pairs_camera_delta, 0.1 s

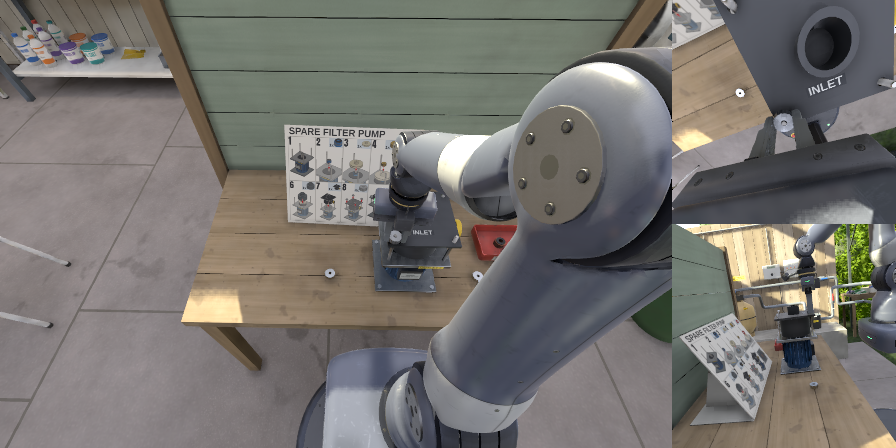R 128 25 656, -1 60 80, 99 9 -6, 25. Base. Camera 799, 0 -59 -81

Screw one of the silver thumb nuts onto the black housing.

position x=+1 y=+0 z=+0 rotation rx=+0.0 ry=+17.0 rz=+22.5 grip=-25 | base forward=+0 left=+0 turn_left=+0.0
